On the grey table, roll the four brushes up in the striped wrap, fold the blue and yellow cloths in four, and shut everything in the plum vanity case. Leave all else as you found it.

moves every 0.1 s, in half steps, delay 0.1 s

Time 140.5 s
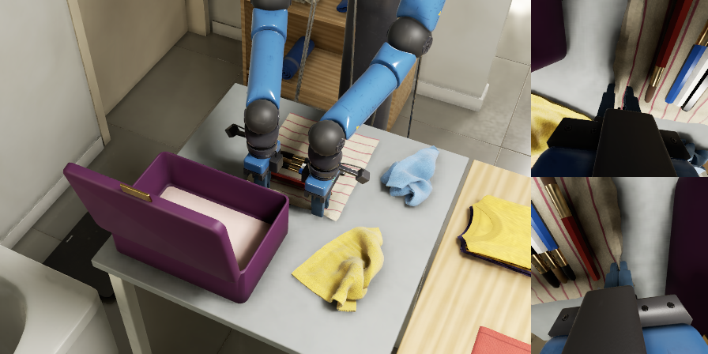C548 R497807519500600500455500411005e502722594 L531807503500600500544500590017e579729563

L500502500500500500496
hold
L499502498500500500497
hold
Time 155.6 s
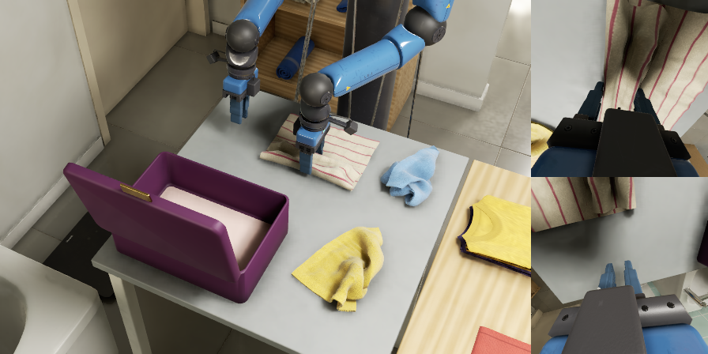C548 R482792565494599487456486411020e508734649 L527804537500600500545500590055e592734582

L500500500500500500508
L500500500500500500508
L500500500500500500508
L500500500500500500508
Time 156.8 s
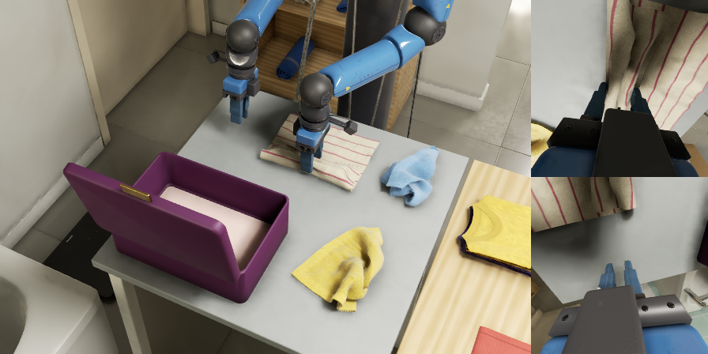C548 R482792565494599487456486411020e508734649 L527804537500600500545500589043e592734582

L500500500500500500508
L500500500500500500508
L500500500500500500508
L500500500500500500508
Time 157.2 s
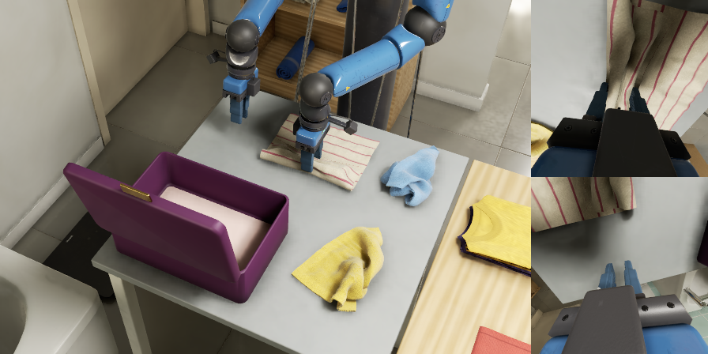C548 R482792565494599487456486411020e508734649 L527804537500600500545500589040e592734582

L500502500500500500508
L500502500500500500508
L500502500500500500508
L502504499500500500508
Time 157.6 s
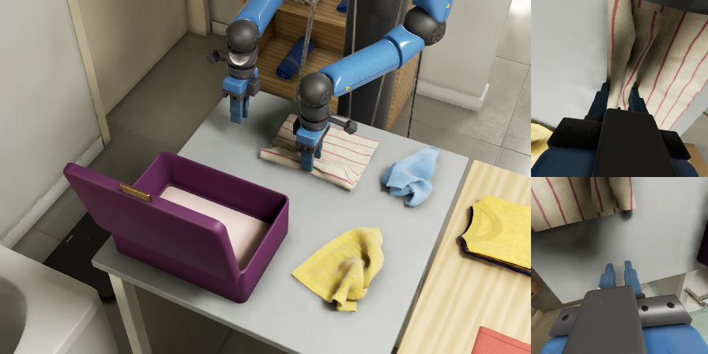C548 R482792565494599487456486411020e508734649 L527803537500600500545500589036e592734582

L502504499500500500508
L500504500500500500508
L501504502498500501508
hold
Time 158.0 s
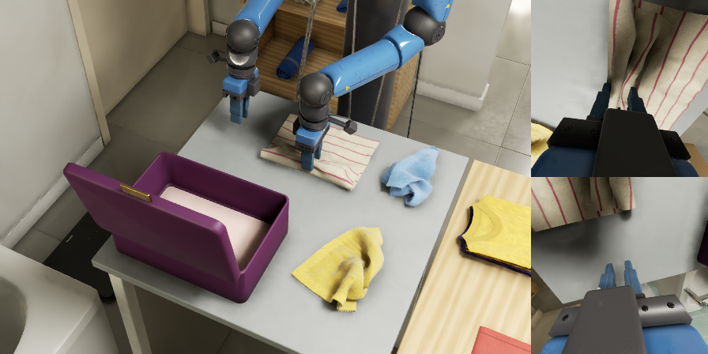C548 R482792565494599487456486411020e508734649 L527803537500600500545500589032e592734582

hold
hold
hold
hold
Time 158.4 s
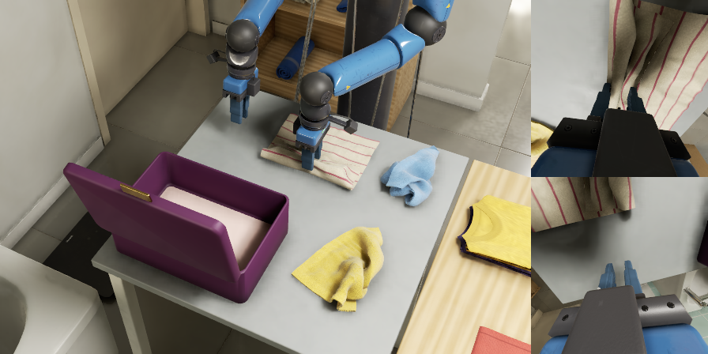C548 R482792565494599487456486411020e508734649 L527803537500600500545500589032e592734582

hold
hold
L502504499500500500527
hold
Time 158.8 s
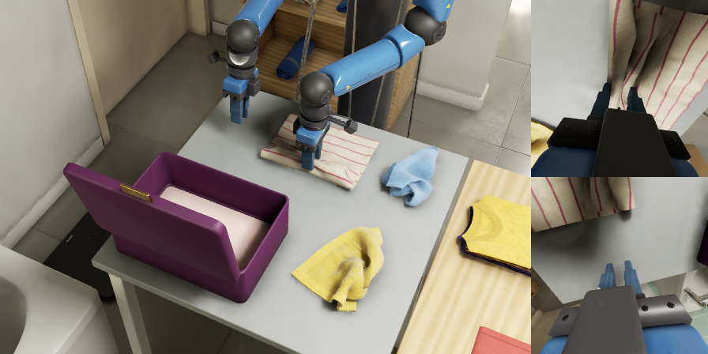C548 R482792565494599487456486411020e508734649 L527803537500600500545500589032e592734582

hold
hold
hold
hold
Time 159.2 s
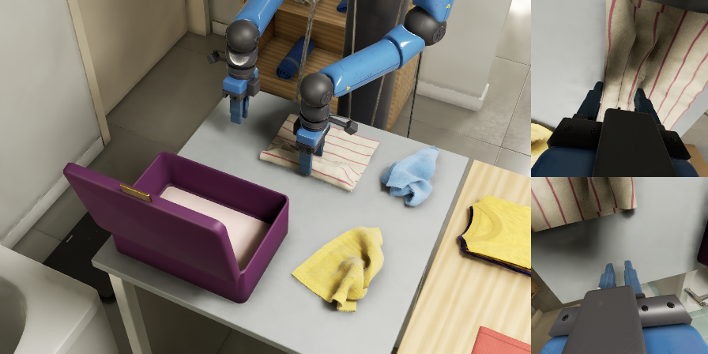C548 R482792565494599487456486411020e508734649 L527804537500600500545500589059e592734582

hold
hold
hold
hold
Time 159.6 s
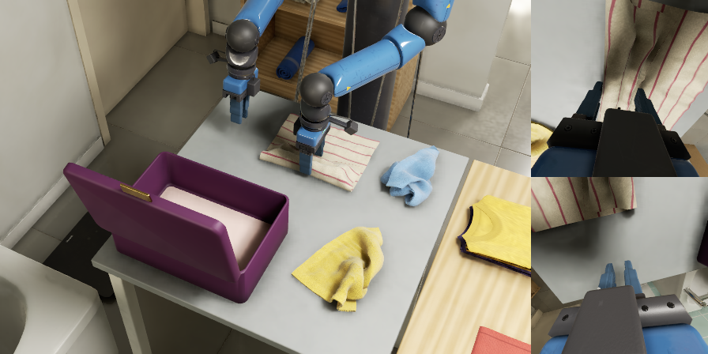C548 R482792565494599487456486411020e508734649 L527804537500600500545500589059e592734582

hold
L500502500
L500504500
L500506500
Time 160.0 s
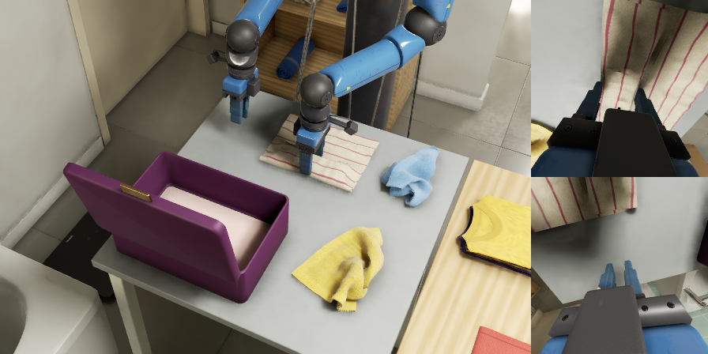C548 R482792565494599487456486411020e508734649 L527804537500600500545500589059e592734582

L500510500
L501514502
L501516502
L503514501
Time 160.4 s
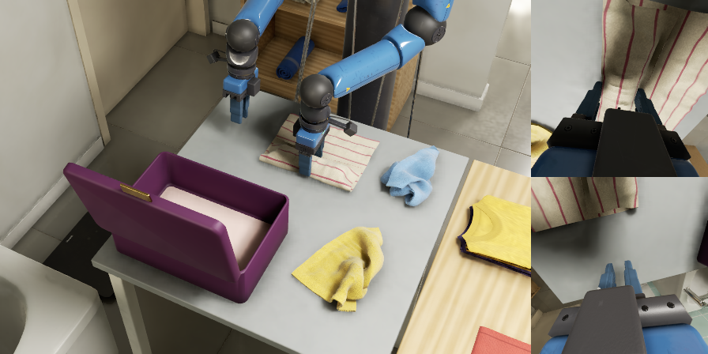C548 R482792565494599487456486411020e508734649 L526805537499600499545501589060e592734582

L504516503
hold
hold
hold
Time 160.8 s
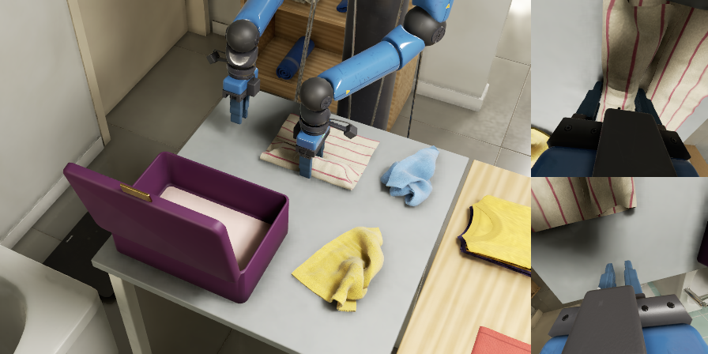C548 R482792565494599487456486411020e508734649 L527807537500600500545500589059e592734582

hold
hold
hold
hold
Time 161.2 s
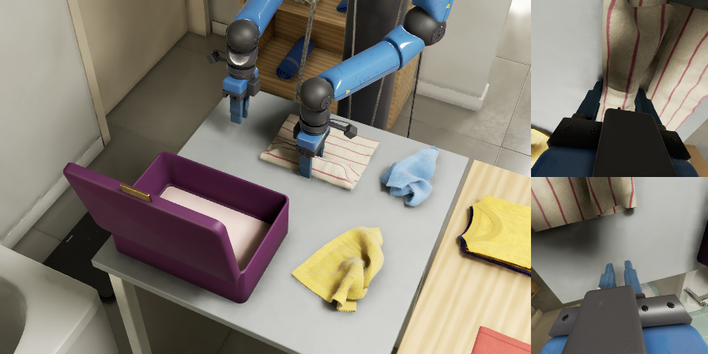C548 R482792565494599487456486411020e508734649 L527807537500600500545500589059e592734582

hold
hold
hold
L500500500500500500497
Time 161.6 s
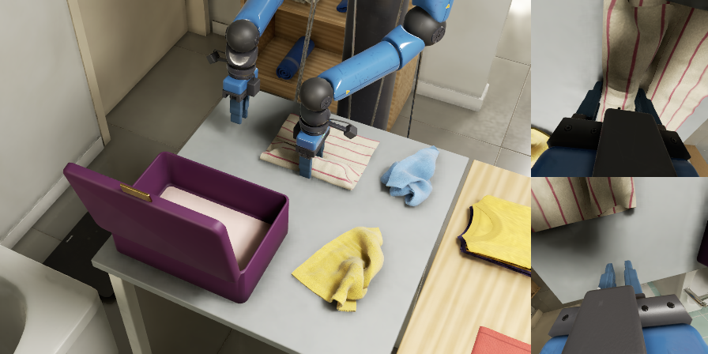C548 R482792565494599487456486411020e508734649 L527807537500600500545500589059e592734582

hold
hold
hold
L500500500500500500497
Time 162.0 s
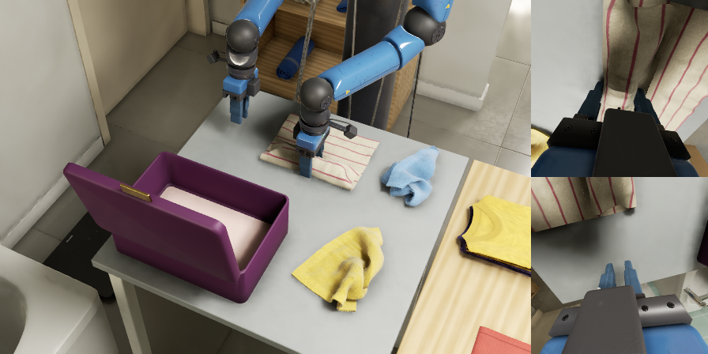C548 R482792565494599487456486411020e508734649 L527807537500600500545500589056e592734582

hold
L500500500500500500497
hold
L500500500500500500497
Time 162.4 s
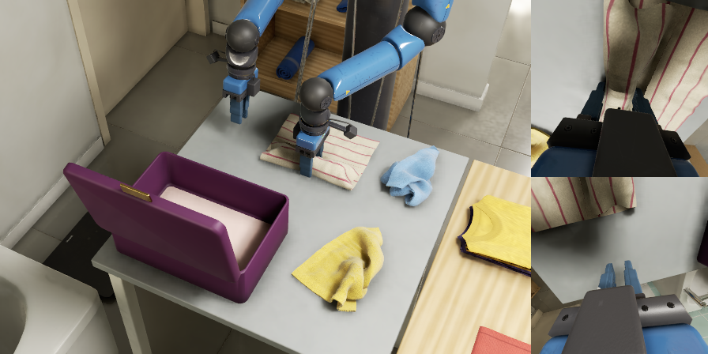C548 R482792565494599487456486411020e508734649 L527807537500600500545500589051e591734582

hold
L501500502500500500497
hold
L500500500500500500497
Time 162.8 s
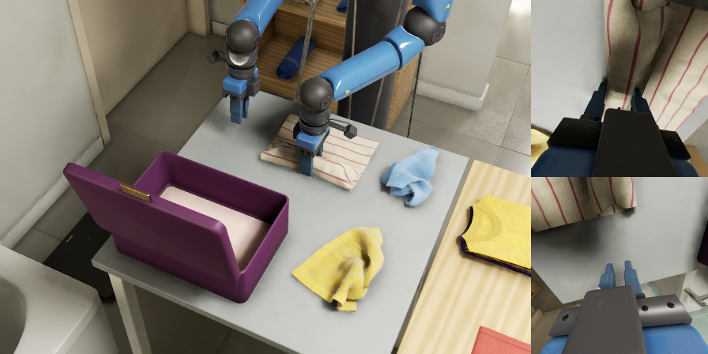C548 R482792565494599487456486411020e508734649 L527807537500600500545500589045e592734582

hold
L500500500500500500497
hold
L500500500500500500497
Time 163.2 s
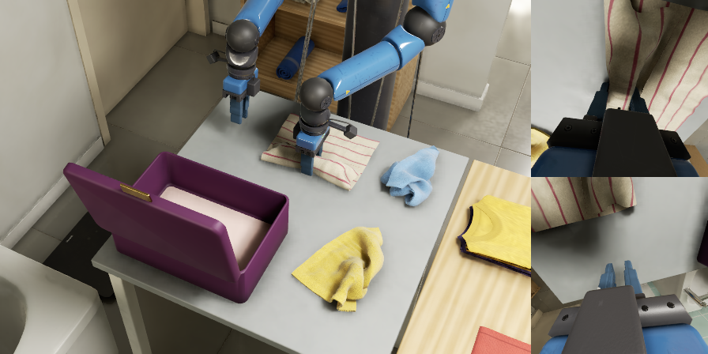C548 R482792565494599487456486411020e508734649 L527807537500600500545500589039e592734582

hold
L500498500500500500497
hold
hold
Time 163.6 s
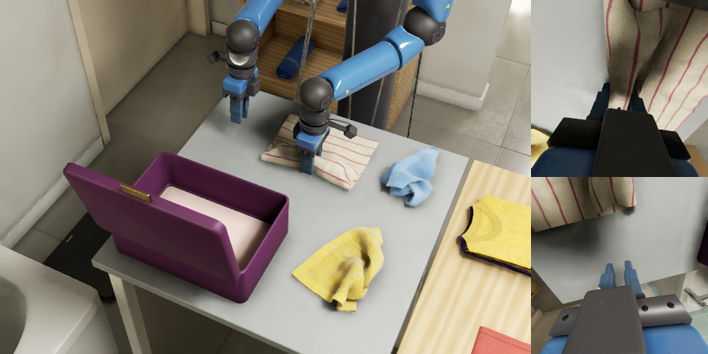C548 R482792565494599487456486411020e508734649 L527807537500600500545500589034e592734582

hold
hold
L500500500500500500497
hold
hold
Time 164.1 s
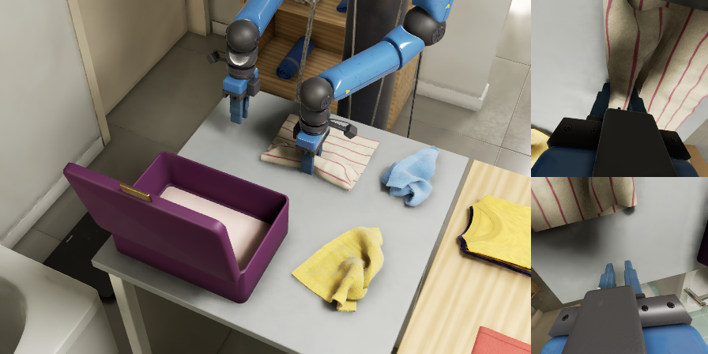C548 R482792565494599487456486411020e508734649 L527807537500600500545500589033e592734582

hold
hold
hold
hold
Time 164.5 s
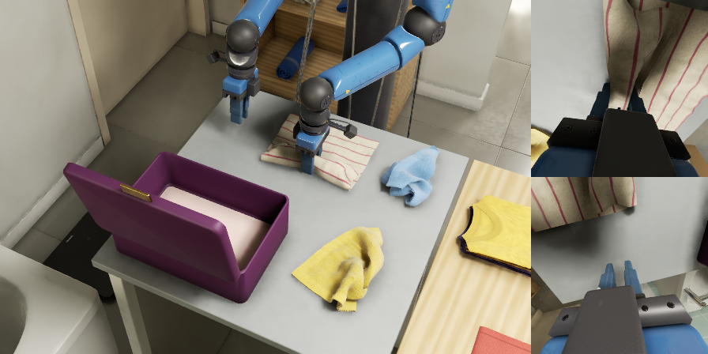C548 R482792565494599487456486411020e508734649 L527807537500600500545500589033e592734582

hold
L499500498497500502500
L498498497492500502500
L496496493485500506500
R502500499 L494494490479500512500
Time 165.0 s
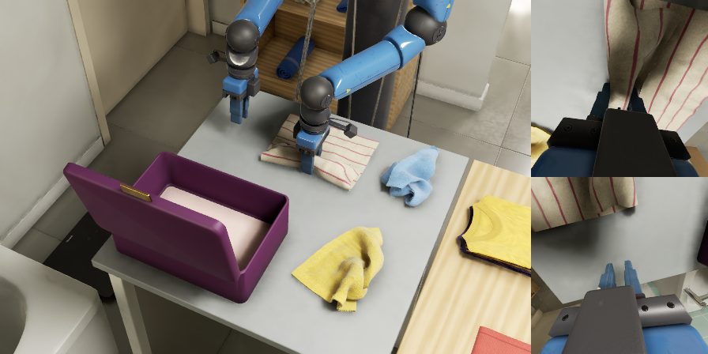C548 R482792565494599487456486411020e508734649 L527806537499600497545503589033e592734582

R503500496502502499500 L495494487476500514500
R503498494 L494492485473500513500
R506496490502500499500 L492492486473500513500
R508496486503498496500 L493492488475500512500
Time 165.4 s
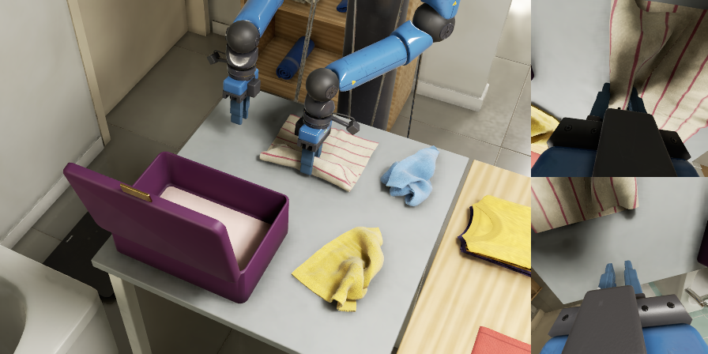C548 R482792564494599488455487412020e507734648 L525805534490597479543523587033e599734587

R510494481505500493500 L493494488475500512500
R510492476505500493500 L494494485473500513500
R511494475506500494500 L494494485474500515500
R511494475506500494500 L493492488474500515500
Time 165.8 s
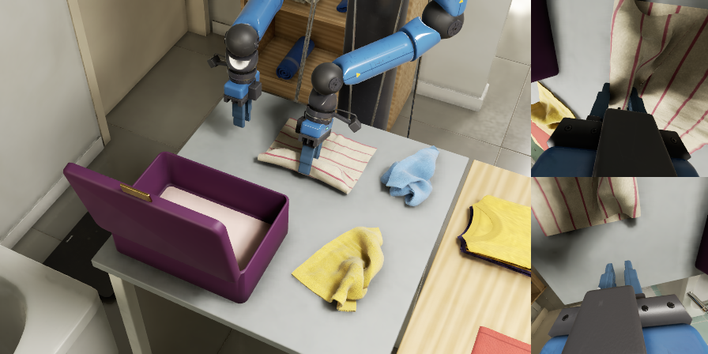C548 R484791560498600491455491411020e506734642 L524804531481590460540544580033e604734590

R511492475505500493500 L494494490475500512500
R512492477505500493500 L493494488475500512500
R512492477505500493500 L495494487473500513500
R510492476505500493500 L495494487473500513500
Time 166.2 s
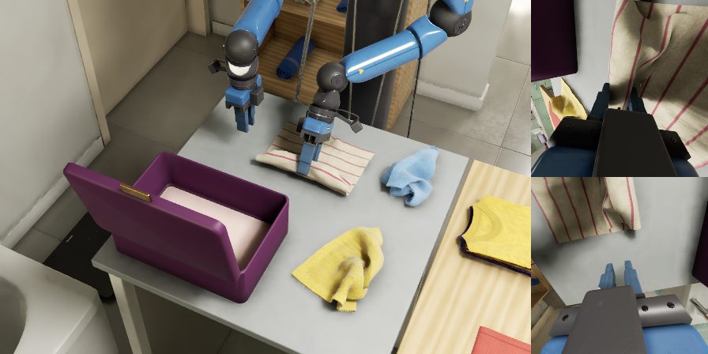C548 R487790554503600495455497411020e504734635 L522803528473578444535563570033e609734591

R510494476505500493500 L493494488476500514500
R511494475505500493500 L493494488476502514500
R513492474505500493500 L496496489473500513500
R513492474505500493500 L496496489473500513500
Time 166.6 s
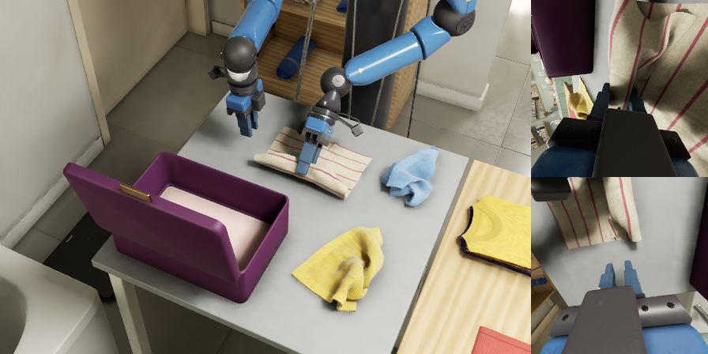C548 R489788549509600499455504411020e502733627 L521801525465562430528578556033e611733591

R512492473505500493500 L493496488473500513500
R512492473505500493500 L493496488475500512500
R511492475505500493500 L494496490477500513500
R511492478505500493500 L495496491481500511500
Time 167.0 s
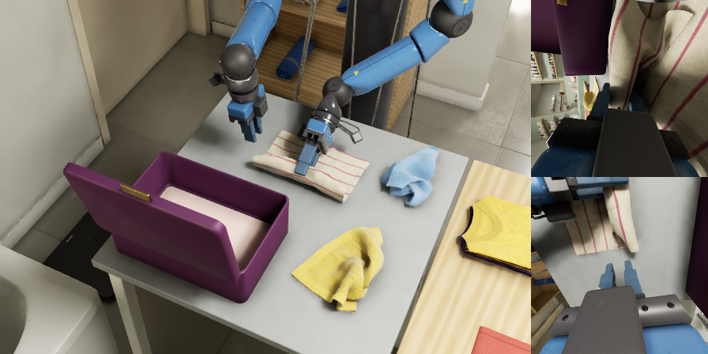C548 R492787543514599503455510411020e500732619 L520801523460543419520590539033e608734590

R507494484 L497496495486500508500
R506498490501500497500 L498498497491500505500
R503500496
hold
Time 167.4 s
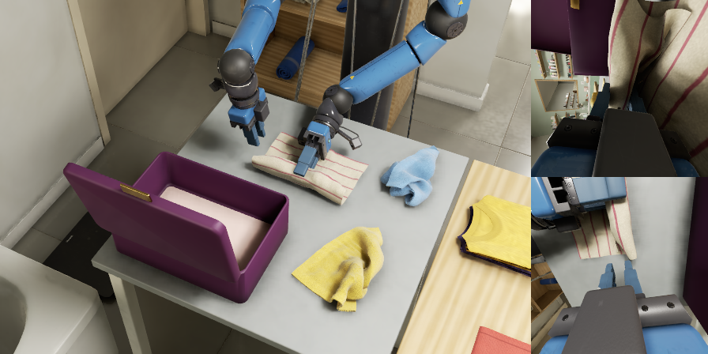C548 R494786539518598506456514411020e500730614 L519800521458532415514595528033e605734589

hold
hold
R505500497502500499540
R511500491503500501540
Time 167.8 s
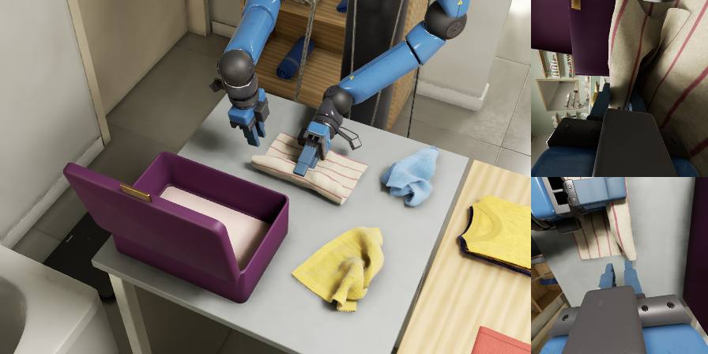C548 R494786539519598506456514411020e499730614 L519800521458531415514595528033e605734589

R519500485503500501540
R527500478504500500540
R532500475504500500540
R534500474504500500530
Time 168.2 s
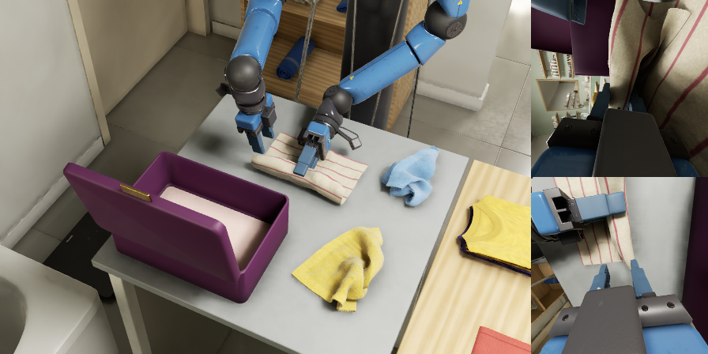C548 R499786535518598509456516412047e500729610 L519800521458531415514595528033e605734589

R532504475504500500500
R532506475504500500500
R532514480
R528522484502500499500
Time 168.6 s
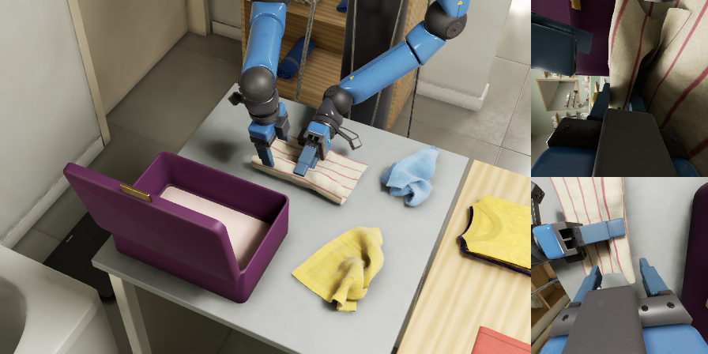C548 R506787530518598513456520412070e502726603 L519800521458531415514595528033e605734589

R521530493502500499500
R515536498
R513540502
R509540504500500500500
